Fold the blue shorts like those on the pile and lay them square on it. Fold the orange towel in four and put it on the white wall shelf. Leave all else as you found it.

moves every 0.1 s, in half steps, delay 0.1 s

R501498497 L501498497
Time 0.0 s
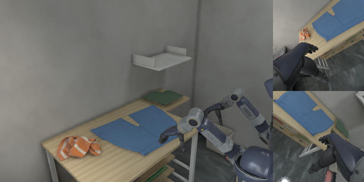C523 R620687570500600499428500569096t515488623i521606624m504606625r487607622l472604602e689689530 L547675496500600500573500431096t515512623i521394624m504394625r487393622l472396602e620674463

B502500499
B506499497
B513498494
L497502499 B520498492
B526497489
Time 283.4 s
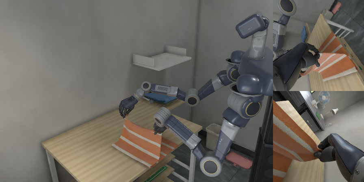C523 R479681583460591508433476430000t517539625i522551626m505548626r488547622l472549609e589652585 L529681529457587525441495419000t519432615i520422625m505463619r487442621l472440610e584672456

hold
hold
hold
hold
hold
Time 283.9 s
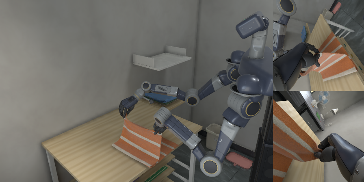C523 R479681583460591508433476430000t517539625i522551626m505548626r488547622l472549609e589651585 L529681529457587525441495419000t519432615i520422625m505463619r487442621l472440610e584672456

hold
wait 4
R503500501499500503500 L504500499
R507506507 L509508506498500501500
R513514513497500502500 L515516512
R518522517497500502500 L520520516497500502500
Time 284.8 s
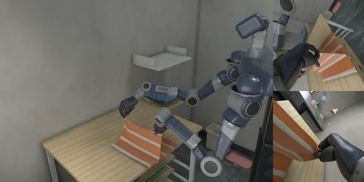C523 R480683584459591507433475430000t517539625i522551626m505548626r488547622l472549609e591653585 L530683530456587525442494419000t519432615i520422625m505463619r487442621l472440610e585673456

R522526519498500504500 L522522519496500505500
R524526522496500505500 L523526521496502505500
R524528522494500506500 L524528522497502502500
R525532524496500505500 L525530524497500502500
R526534526496500505500 L526532526495500503500
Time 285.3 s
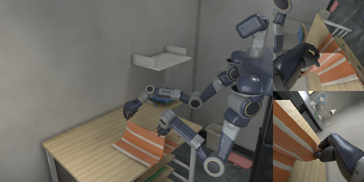C523 R486691590455589503434469431000t517539625i522551626m505548626r488547622l472549609e597659586 L536690536454586522442489420000t519432615i520422625m505463619r487442621l472440610e590675459

R528534527494500506500 L529534526493500504500
R529538529493500504500 L529534526493500504500
R529538526493500504500 L530536528495502503500
R529538529494500506500 L530536528496502505500
R529538529494500506500 L529536526494504506500
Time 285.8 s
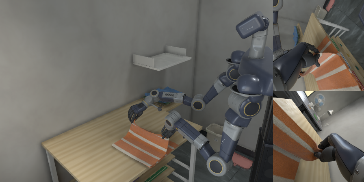C523 R493701598451587498436462433000t517539625i522551626m505548626r488547622l472549609e602663587 L543700544451585517442482421000t519432615i520422625m505463619r487442621l472440610e595677461

R530538528494500506500 L529536526493504504500
R529536526494500506500 L530536528493504504500
R529536526493500507500 L528536527494504506500
R528536527493500507500 L528534527494504506500
R526534526494500506500 L526532526495504503500
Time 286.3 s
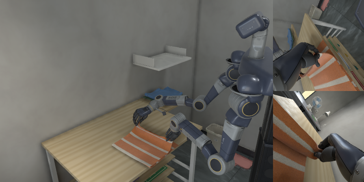C523 R500712606445583493438454436000t517539625i522551626m505548626r488547622l472549609e605664589 L550710552447584514440475424000t519432615i520422625m505463619r487442621l472440610e596677463

R525530524494500506500 L525530524495504503500
R525530524493500507500 L524528522494504506500
R523528521493500507500 L522526519494504506500
R520524520494500506500 L521524517493504504500
R518522517496500505500 L520520516495502503500
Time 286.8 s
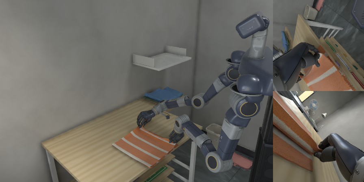C523 R506720612440579488442446439000t517539625i522551626m505548626r488547622l472549609e604661595 L556718558444582511439468428000t519432615i520422625m505463619r487442621l472440610e594677465

R516516513496500505500 L516516513498502504500
R512508507 L509510506
R504500499
hold
hold
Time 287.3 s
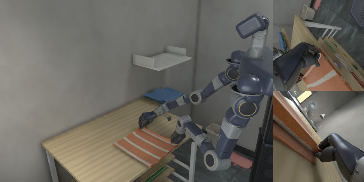C523 R508722614438577486443444440000t517539625i522551626m505548626r488547622l472549609e603657599 L557721560442581511439466429000t519432615i520422625m505463619r487442621l472440610e593676466

hold
hold
hold
R504496495
L503498498
hold
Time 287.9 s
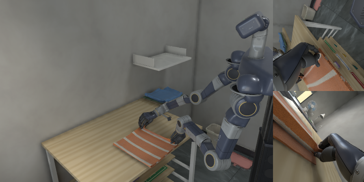C523 R508722614439578486443444440000t517539625i522551626m505548626r488547622l472549609e603659598 L557721560443581511439466429000t519432615i520422625m505463619r487442621l472440610e593676466

hold
hold
hold
hold
R502496499500500500500t504540478i496476488m500490494r499501500l500501500 L502500499t500489492i500517497m500498501r500499501l500499500
R501494497t501523489i498489495m500500497r499508501l498506501 Lt498509503i500511499m498486505r500492501l499492501
